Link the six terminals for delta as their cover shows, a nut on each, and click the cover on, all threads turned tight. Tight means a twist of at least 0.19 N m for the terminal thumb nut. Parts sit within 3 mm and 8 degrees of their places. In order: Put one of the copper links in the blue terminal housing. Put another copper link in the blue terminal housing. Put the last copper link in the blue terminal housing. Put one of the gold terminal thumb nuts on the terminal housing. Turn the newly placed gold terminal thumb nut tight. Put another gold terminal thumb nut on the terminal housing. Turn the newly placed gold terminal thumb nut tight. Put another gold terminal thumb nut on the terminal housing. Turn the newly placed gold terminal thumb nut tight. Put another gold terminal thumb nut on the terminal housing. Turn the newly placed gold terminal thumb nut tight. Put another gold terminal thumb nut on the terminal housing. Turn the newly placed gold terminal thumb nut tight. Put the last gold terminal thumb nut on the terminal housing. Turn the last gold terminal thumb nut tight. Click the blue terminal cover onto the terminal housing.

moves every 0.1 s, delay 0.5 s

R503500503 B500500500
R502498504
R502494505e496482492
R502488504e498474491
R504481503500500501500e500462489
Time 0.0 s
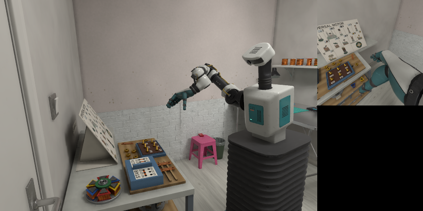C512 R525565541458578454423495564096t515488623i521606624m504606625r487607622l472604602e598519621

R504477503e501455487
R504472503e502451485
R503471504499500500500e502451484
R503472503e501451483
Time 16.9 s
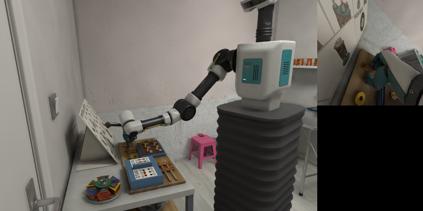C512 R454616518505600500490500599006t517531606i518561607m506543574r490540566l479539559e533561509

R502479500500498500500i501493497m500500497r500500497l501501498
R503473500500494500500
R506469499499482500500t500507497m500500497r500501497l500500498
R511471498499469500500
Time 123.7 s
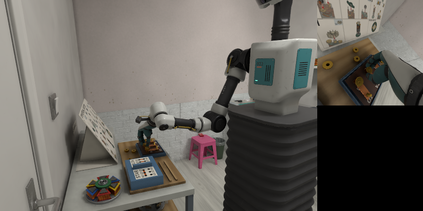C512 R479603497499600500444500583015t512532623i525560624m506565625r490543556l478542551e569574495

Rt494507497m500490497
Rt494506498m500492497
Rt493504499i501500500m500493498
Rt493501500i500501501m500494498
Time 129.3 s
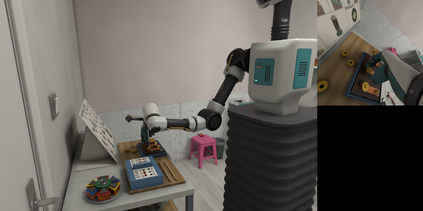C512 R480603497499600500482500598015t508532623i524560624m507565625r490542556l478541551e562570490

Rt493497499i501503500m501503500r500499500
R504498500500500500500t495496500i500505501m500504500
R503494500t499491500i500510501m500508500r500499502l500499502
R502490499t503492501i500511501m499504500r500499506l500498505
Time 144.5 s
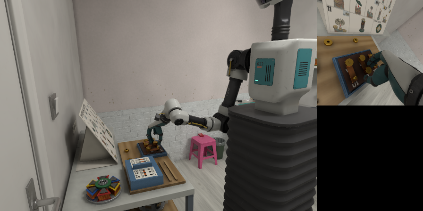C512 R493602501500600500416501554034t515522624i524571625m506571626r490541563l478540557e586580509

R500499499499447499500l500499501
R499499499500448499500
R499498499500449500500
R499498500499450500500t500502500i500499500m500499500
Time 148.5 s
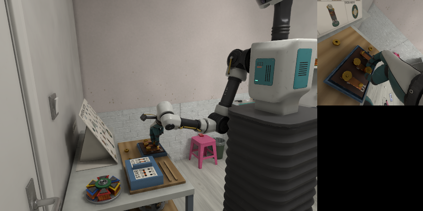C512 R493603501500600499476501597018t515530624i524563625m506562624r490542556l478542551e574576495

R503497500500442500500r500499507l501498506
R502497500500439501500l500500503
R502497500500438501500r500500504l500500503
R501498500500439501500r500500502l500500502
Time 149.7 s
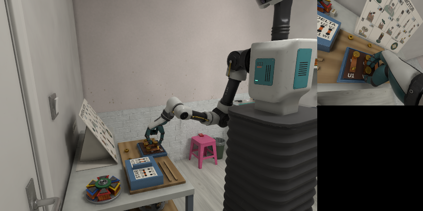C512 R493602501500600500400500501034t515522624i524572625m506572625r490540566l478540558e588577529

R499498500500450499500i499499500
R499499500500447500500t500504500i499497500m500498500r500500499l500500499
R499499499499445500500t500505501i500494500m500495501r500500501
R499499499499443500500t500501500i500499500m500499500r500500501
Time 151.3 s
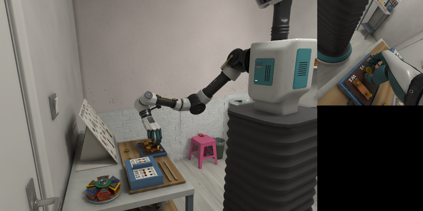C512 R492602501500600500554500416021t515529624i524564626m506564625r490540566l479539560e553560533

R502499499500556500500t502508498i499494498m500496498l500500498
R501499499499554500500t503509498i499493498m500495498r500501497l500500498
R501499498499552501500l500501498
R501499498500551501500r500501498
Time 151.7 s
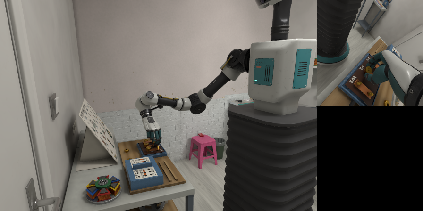C512 R492603501500600500539500408018t515530624i524564625m506564625r490540562l479539556e556559538

R501499498500552501500l500501499
R501499498500553500500r500501499l500501499
R500499498500554500500
R500499498500555500500
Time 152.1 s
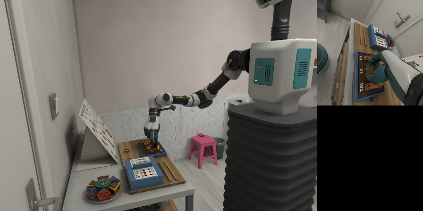C512 R493603501501600500468500405017t514531624i524563625m506564625r490540559l479540553e571556555

R500499498501558500500i499494498r499501499
R500499499501560500500
R500499498501561500500
R500499498501561499500
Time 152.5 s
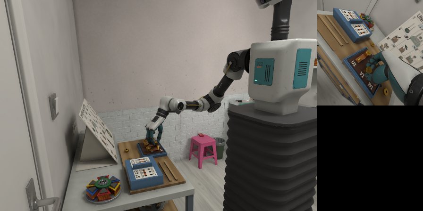C512 R493603501500600499416500446017t514531624i524563625m506564625r490541557l478541552e583565551

R499499498501562499500
R499499499501561499500
R499499499501562499500t503510497i499495499m499497499
R500498499501553499500t502507498i499497499m500498499
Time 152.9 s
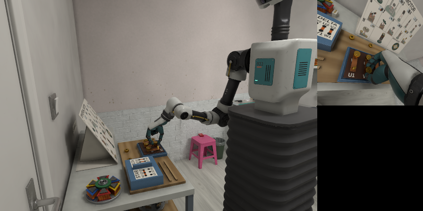C512 R493603501500600499402500519017t515531624i524563625m506563625r490542556l478541551e589579523

R500498499501533499500t501501500i500499500m500499500
Rt500498500i500502500m501502500
Rt501496500i500504500m500504500
R501498499500492500500t501493500i500508500m500507500r500499501l500499501
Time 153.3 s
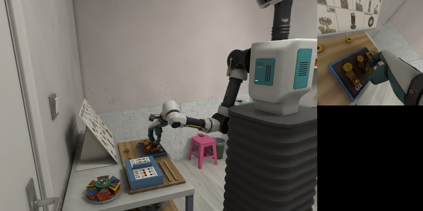C512 R493603501499600499446501584017t514530624i524562625m506563624r490542556l478541551e580579500

R501497499500471500500m500507500r500497503l500499504
R502497499500452500500r500498506l500499503
R503496500500441500500i500502500l501499506
R503497500500439500500m500500501
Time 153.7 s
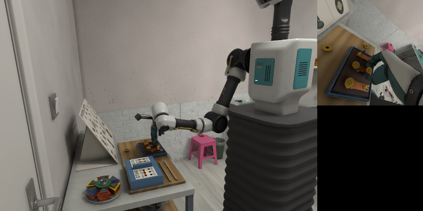C512 R492603501499600500491500600020t514529624i524563625m506564625r490542556l478541551e570575494

R502498500500439501500r500500502l501499504
R501498500500439501500r500500502
R501498500500438501500r500500502
R501498499500440501500r500500502
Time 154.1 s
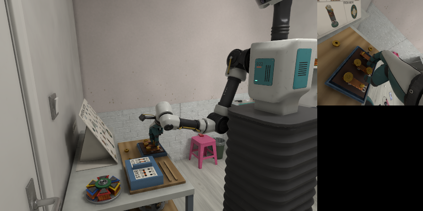C512 R492602500500600499461501592034t515522624i524570625m506571625r490540559l478540554e577578497

R501499499500442500500r500500502
R500499498500444500500
R500498499499446499500
R500498499499448499500
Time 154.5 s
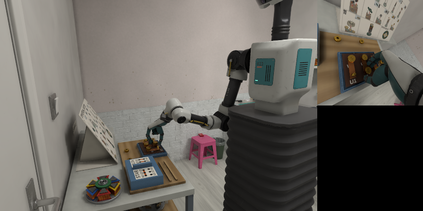C512 R493602501500600500406500535035t515522624i524571625m507571626r490540564l479539559e588580516

R499498500499449499500
R499498500499449500500
R499498500499449500500t501502500m500498499
R499499500500447500500t501507499i499498500m500496499r500501499l500500499
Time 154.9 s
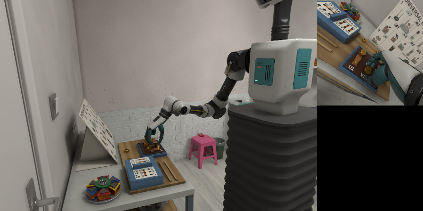C512 R493602501499600501409500459035t515522624i524571625m506571626r490540566l479539559e585569546

R499499499500445499500t500509500i500491500m500490500r500501500l500500501
R499499499500441499500t500502500i500499500m500499500l501500500
R500499498500446499500t500505499i500497499m500498499r500500499l501500499
R501499498500465499500t501508498i499497499m500497498r500500497l501500497
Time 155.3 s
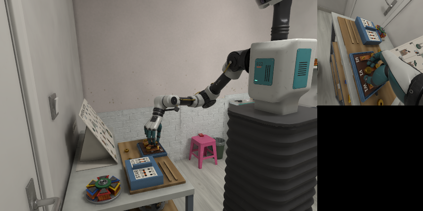C512 R493602501500600500455500411035t515522624i524571625m506571626r490540566l479539559e574556557

Rt501510498i499495499m500495499
Rr500500497l501500497
Rt500508498i500495499m500497499r500500497
Rm500496499l500500498
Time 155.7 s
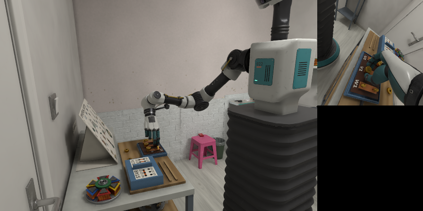C512 R492602501499600500526500403022t515529624i524567625m506565625r490541566l479539560e559559543

R502498500500516500500t501508498r500500497l500500498
R502499500500538501500l500500498
R502498501500554501500t501509498r500501497l500501498
R503498501500557500500
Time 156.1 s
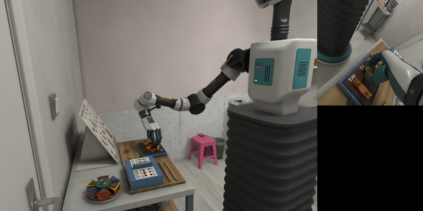C512 R492602501500600499554499416019t515531624i523566625m507564624r490540563l479539557e553559533

R502498500499555500500
R502499499499554500500t502508498i499495499m499494498r500501498l500501499
R502499498499552500500
R502499498500551500500
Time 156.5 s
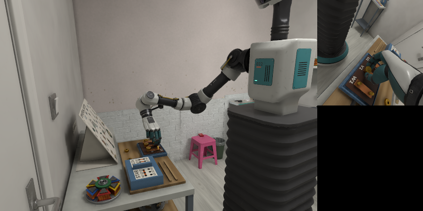C512 R492603501500600500535500406018t515531624i524565625m507564625r490540559l479539554e557559540

R501499498500552501500t503508498r499501499l500501499
R501499498500553501500
R501498498500555501500
R501499498500557500500
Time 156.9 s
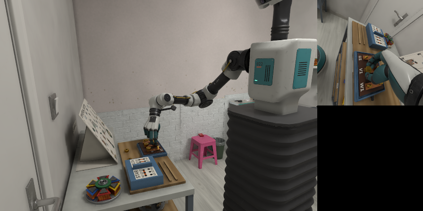C512 R492603501500600500464500407018t514532624i524565625m506564625r490541557l479540552e572556556

R500499498501559500500
R500499498501561499500
R500499497501562499500
R500499497501562500500
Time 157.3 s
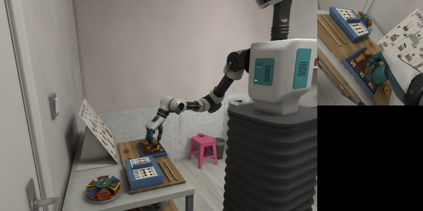C512 R493603501500600499413500450018t515531624i524565625m506563625r490542556l478542551e584566550

R499499498501562500500
R499499498501562500500
R499498498500562499500m500497499r500501500
R499498498501548499500t501505499i500498500m500499500
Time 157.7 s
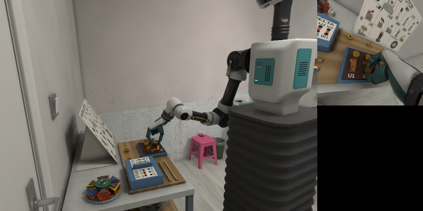C512 R493603501500600499403500524018t516531624i524565625m506563625r490542556l478542551e589579521

R499498499501526499500t501500500i500501500m500501500r500499500
Rt501498500i500503500m500502500r500499500
R501498499500501500500t501496500i500505500m500504500
R501497499500487500500t501493500i500507500m500507500r500499502l500499502
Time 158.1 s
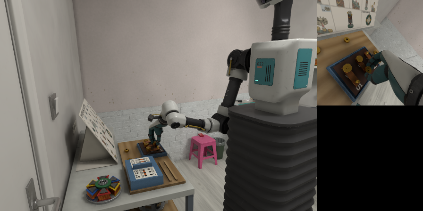C512 R493603501499600499451501587018t515531624i524564625m506563624r490542556l478542551e580579499

R501496499500465500500t500493500i500504500r500499503l500499503
R502497500500447500500t500496500r500499507l501498506
R503497501500440501500r500499506l501499504
R502497501500439501500l500500503
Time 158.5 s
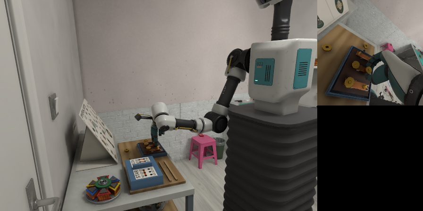C512 R493603500500600500491500600021t514529624i524566625m506564625r490542556l478542551e570575493

R501498500500439501500t500501500r500500504l501499503
R500498500500439501500t500503500l501499503
R501499499500440501500t500508499i499497500m500498500r500501500l501500500
R501499499500440501500t500510500i500489500m501489500r500500501l500500501
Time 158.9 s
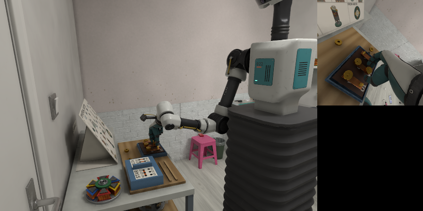C512 R492602500501600499455501589034t515522624i524571625m506571625r490541560l478540554e578578498

R501500499500442500500t500502500i500499500m501499500r500499500
R501499499499454500500t500497500i500497500m500498500r500499501
R500499499499474500500t500499500m500499500
Rt500505499i499495499m500495499r500501499l500500499
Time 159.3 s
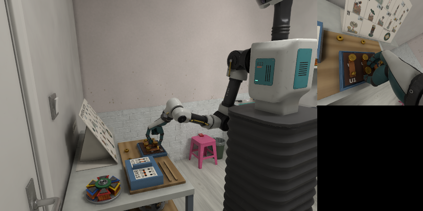C512 R493602501500600500405500530033t515523624i524571625m506571625r490540565l479539559e588580518

Rt501510498i499494499m500494499r500500497l501500497
R501499499t501511497i499494498m500495498r500500497
R501499500500504500500i500495499r500500497l501501497
R501499499500521500500r500500497l501501497
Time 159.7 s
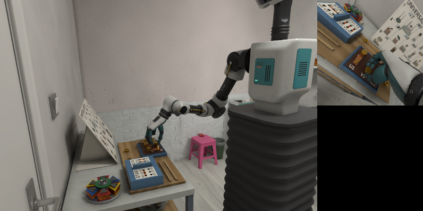C512 R493602501499600501410500457024t515528624i524567625m507567625r490540566l478539560e585568547

R501499498500541499500t501509498r500500497
R500499498500555500500i499494499r500500497l500500498
R500499498500560500500r500501497l500500498
R500499498500561500500
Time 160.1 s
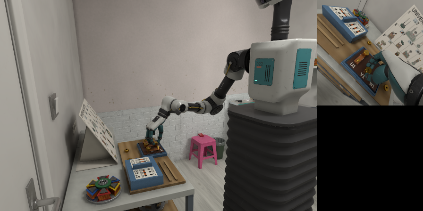C512 R493602501499600500413499450019t515530624i523564625m506564625r490540564l479539557e584566550

R500499498500561499500r500501498l500501498
R499499499501561499500
R499499499501562499500
R499499499501561499500t503509498r500501499l500501499
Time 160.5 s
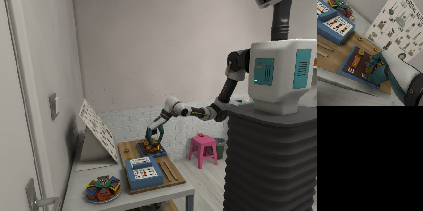C512 R493602501500600499400500492018t514531624i524564625m507564624r490540560l479540554e588576533

R500499499501558500500t503507498i499497499m499497499
R500499499501540500500t501503500i500499500m500499500
R500499499500520500500t500499500i500501500m500501500r500499501l500499501
Rt500497500i500503500m501503500
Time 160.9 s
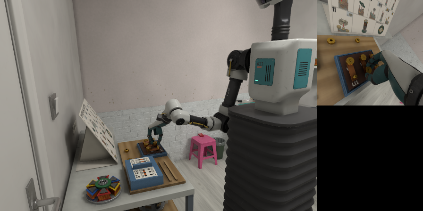C512 R493602500500600499425501566018t514531624i524563625m507564624r490541558l479541552e585580505

R501498500500498500500t500495500i500505500m500505500
R501497500500478500500t501493500i500508500m500507500r500500503l501499502
R501496499500455500500i500506500m500504500r500500504l501498503
R502497500501439500500i500503500l501499505
